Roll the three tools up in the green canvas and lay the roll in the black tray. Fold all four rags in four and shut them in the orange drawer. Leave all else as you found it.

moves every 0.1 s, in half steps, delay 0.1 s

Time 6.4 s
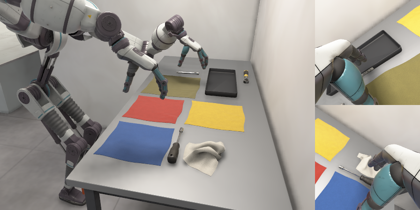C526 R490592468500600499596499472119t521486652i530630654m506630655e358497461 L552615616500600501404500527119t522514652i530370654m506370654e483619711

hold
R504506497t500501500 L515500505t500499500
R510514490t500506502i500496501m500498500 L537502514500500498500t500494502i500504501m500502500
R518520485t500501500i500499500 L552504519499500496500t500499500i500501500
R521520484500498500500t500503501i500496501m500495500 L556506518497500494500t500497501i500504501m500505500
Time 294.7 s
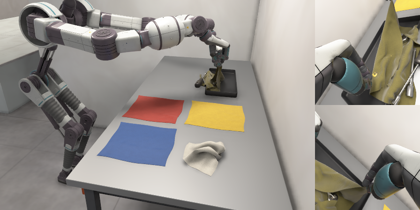C526 R585603583514599501599486507000t512556650i526562653m509556579e443569544 L595623645504600503437500578000t519450652i526434655m509446585e486579729

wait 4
L505502503500492502500t501498500i500501500m500500501
L511506504498482502500t501501500i500498500m500500504
L513508504498478502500t501508500i499492500m500500507
L513510504498478502500t501505500i499495500m500500506
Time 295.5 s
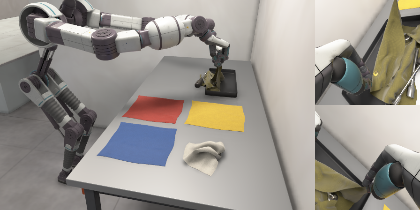C526 R585603583514599501599486507000t512556650i526562653m509556579e443569544 L596623645503600503432500574000t519450652i526433655m509446587e486579729

L513508504498480502500t501506500i499494500
L513510504498480502500t500504501i499496500
L511510504500478500500t501506501i499494500
L509510502500478500500t500503501i499497500
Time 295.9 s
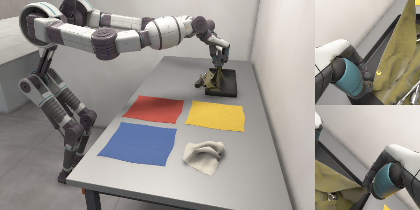C526 R585603583514599501599486507000t512556650i526562653m509556579e443569544 L598625646501600502422499562001t520457652i525426655m509446592e487579728

L509510502498478500500t500505500i499496500
L507510503498478502500t500501500i499499500
L505512503498478502500t500504500i499496500e502496498
L504512499498480502500t501506500i499494500
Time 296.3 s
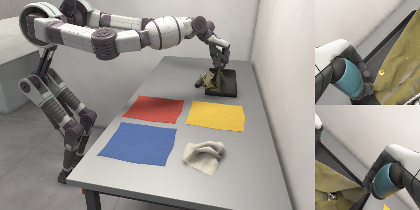C526 R585603583514599501599486507000t512556650i526562653m509556579e443569544 L600628647499600501413499549008t521462653i523422655m509446592e487580727

L502512500500488500500t501508500i499492500
L500514500
L500514502t500503500
R500500500 L500514502
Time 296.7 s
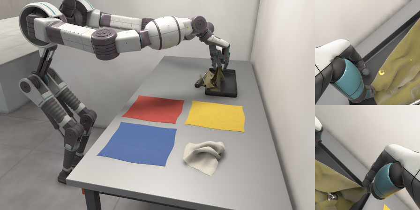C526 R585603583514599501599486507000t512556650i526562653m509556579e443569544 L600630647498600501409498541019t521469653i522414655m509446592e487580727

L500514500
L500516500
L500516498
L500518500
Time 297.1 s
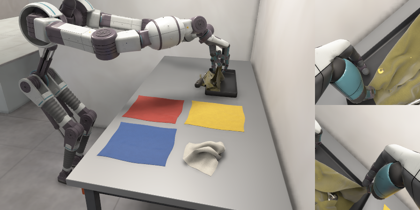C526 R585603583514599501599486507000t512556650i526562653m509556579e443569544 L600633647499600501409498541020t521470653i522414655m509446592e486582726

L500518500
L500518500
L500518500
L500516500
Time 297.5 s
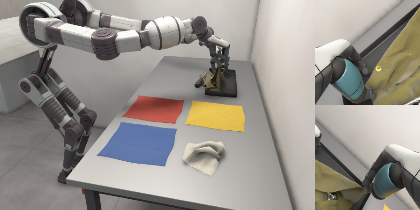C526 R585603583514599501599486507000t512556650i526562653m509556579e443569544 L600637647498600501409498541020t521470653i522414655m509446592e486583726

L500512500
hold
hold
Li500500499
hold
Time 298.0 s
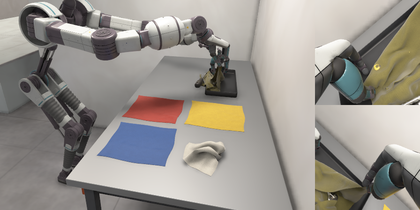C526 R584603583514599501599486507000t512556650i526562653m509556579e443569544 L600639647499600501409498541020t521470653i522414655m509446592e486585726

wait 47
Lt500498500
L500502498
Lt501492499i501506499m500500498
Lt500499500i500500501m500500501
Lt500498500i500501500m500500501
Lt499503501i499498501
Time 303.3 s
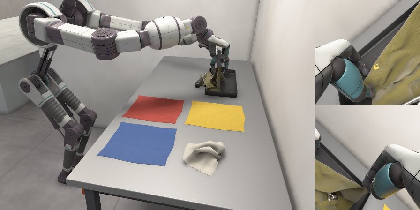C526 R584603583514599501599486507000t512556650i526562653m509556579e443569544 L600639647499600501409498541014t522466653i523417654m509446592e486585725

L500502502t499500500i500501500
Lt500498500i500502500
Lt501491498i501508498m500500497
Lt501484496i502515496m500501496
Lt502479494i503519494m500501496
Lt501485495i502513496m500500496
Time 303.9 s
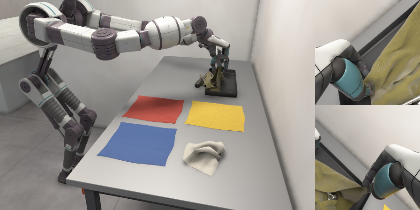C526 R585603583514599501599486507000t512556650i526562653m509556579e443569544 L600639647499600501409498541003t522459652i524424653m509446590e486585726

Lt501491497i501508498m500500496
L498500500m500500496
Lt501489497i502510497m500500496
Lm500500496
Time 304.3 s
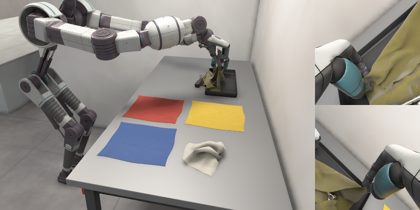C526 R585603583514599501599486507000t512556650i526562653m509556579e443569544 L600639647499600501409498541000t523451650i525431651m509446585e486585726

Lt501490497i502509497m500500496
Lt501488496i502511496m500499497
Li502512496m500499498
Lt501487495i502514495m500498498
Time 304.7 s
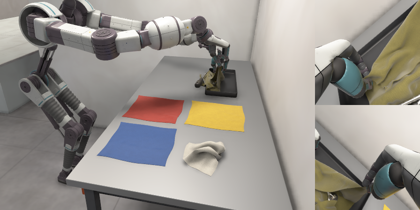C526 R585603583514599501599486507000t512556650i526562653m509556579e443569544 L600640647499600501409498541000t523450650i526431652m509446580e486585726

L498502500t501486495
hold
Lt501485495
Li502514495
hold
Lt501485494i502515494
Lt501484494i501516494
hold
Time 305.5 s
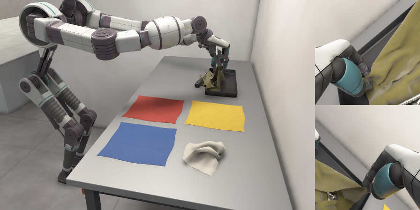C526 R585603583514599501599486507000t512556650i526562653m509556579e443569544 L600640647499600501409498541000t523451651i527431653m509444578e486585726

hold
Lt502483494
Li503516494
hold
Lt502482493
Li503517493
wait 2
R506502499 L506498499
R514506497500502500500 L511494496497500496500
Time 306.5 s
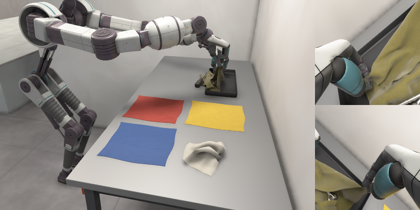C526 R584603583514599501599486507000t512556650i526562653m509556579e443569544 L600640647499600501409498541000t523451652i526432653m509444578e486585726

R518510499500504498500 L517492495497500494500
R520510498500504498500 L518492497497500494500
R520508498500504498500 L517488495497500494500
R518506499500504498500 L517486495499500494500
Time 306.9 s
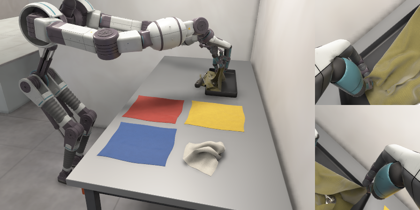C526 R588604582515599501599485505000t512556650i526562653m509556579e445569547 L603638646501600499409501541000t523451652i526432653m509444578e486585725

R518506497499504496500 L519488494499500494500
R519504494499504496500 L519488494497500494500
R520504496500504498500 L519488494497500494500
R518502499500504498500 L522486496497498494500
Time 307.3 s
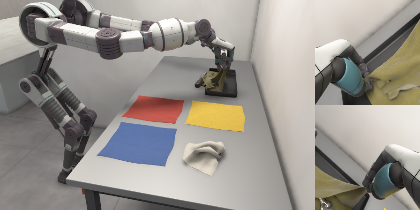C526 R592606581516599500599484502000t512556650i526562653m509556579e447569551 L607636645505600498409505541000t523451652i526432653m509444578e486584722

R518502497499504496500 L521486494497500492500e504490489
R519500492499504496500 L521488494499500492500e504488489
R519500492499504496500 L523488494499500492500
R521498494499504496500 L527486493497500492500
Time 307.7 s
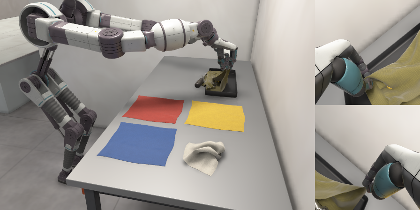C526 R596606581518598500598482500000t512556650i526562653m509556579e449569554 L611633644509599496409510540000t523451652i526432653m509444578e487582719

R521498494499504496500 L527486493497500492500
R521498494499504496500 L527486491497500492500
R519498494499504496500 L527486493497500492500
R519496492499504496500 L525484493497500492500
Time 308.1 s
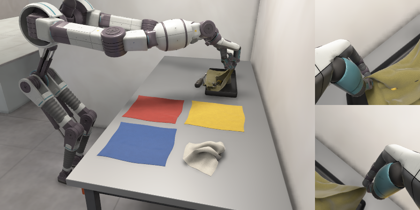C526 R600606579520598499598480497000t512556650i526562653m509556579e451569559 L617630642514599494410515540000t523451652i526432653m509444578e487580714

R517496493499504496500 L523484494497500492500
R515496495 L521484494499498492500
R512496498499502496500 L517484495499498492500
R509494496499504496500 L514482497497500492500
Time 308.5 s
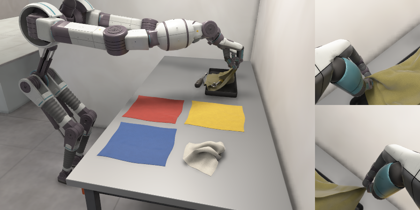C526 R604605578522598499597478495000t512556650i526562653m509556579e453568563 L622627641519598491411520540000t523451652i526432653m509444578e488579708

R506494497 L510478500
R504488499500502498500 L506476499
R502484498e500486498 L506476497
R502480498 L506476497
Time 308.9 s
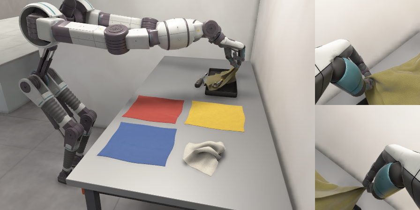C526 R605603578524597498597476493000t512556650i526562653m509556579e454567564 L624623640522597490411524539000t523451652i526432653m509444578e488577707

R502476498 L504472497
R502474498 L504470499
R502468498 L504470501
R502466500 L504468499
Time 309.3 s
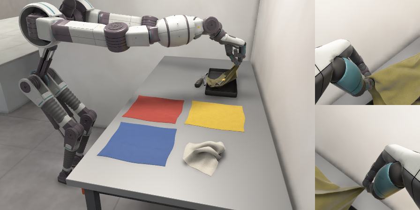C526 R606599577524597498597476493000t512556650i526562653m509556579e454564564 L625618640522597490411524539000t523451652i526432653m509444578e488574705

R502464500 L502468500
R500464500 L502466498
R500462498 L502468500
R500462498 L502466500
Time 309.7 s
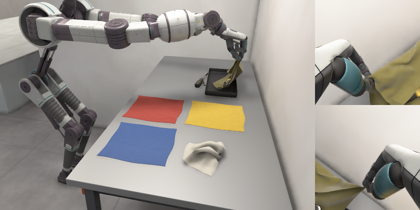C526 R606592577524597498597476493000t512556650i526562653m509556579e455561565 L626611640522597490411524539000t523451652i526432653m509444578e488570704

R502462498 L502468500
R500466500 L500470500
R500468500 L500472500
R500468498500500502500 L500468500502500502500
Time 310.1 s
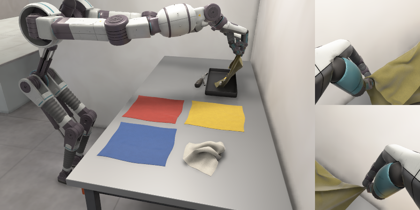C526 R606584577524597498597476493000t512556650i526561653m509556579e455557567 L626605640522597490411524539000t523451652i526432653m509444578e489567703

R498468498501500504500 L496468501503500504500
R494470501501500504500 L494468499
R490470502499500504500 L492472503503500504500
R491468504499500504500 L492470503
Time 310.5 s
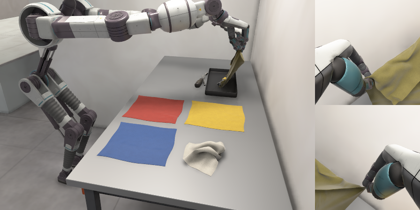C526 R605578577522597499597478493000t512556649i526561653m509556579e456553569 L626598640520598491411522540000t523451652i526432653m509444578e489563701

R489466504501500504500e500472502 L488470502501500504500e504478511
R486470503501500506500 L487472504501500506500
R484468503 L485470505
R484468503501500504500 L484470503503500504500
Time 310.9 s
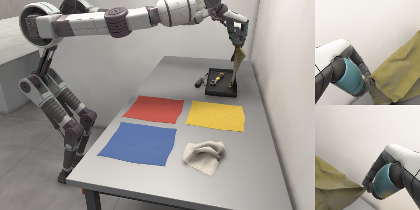C526 R603571577519598499598481493000t512556649i526561653m509556579e456548569 L624592640517598492410519540000t523451652i526432653m509444578e489559703

R484470503501500506500 L485472507503500504500
R483468507 L482470503501500506500
R481468506499500504500 L481472508
R480468504499500504500 L479470506503500504500
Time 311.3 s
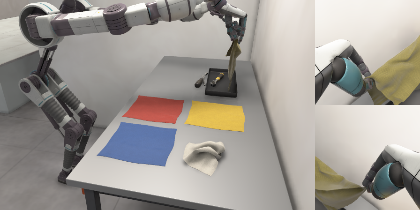C526 R599565578516599499598484493000t512556649i526561653m509556579e455545568 L620586641515599494410516540000t523451652i526432653m509444578e489556707

R487476504501500504500 L485478505503500504500
hold
R500500500
hold
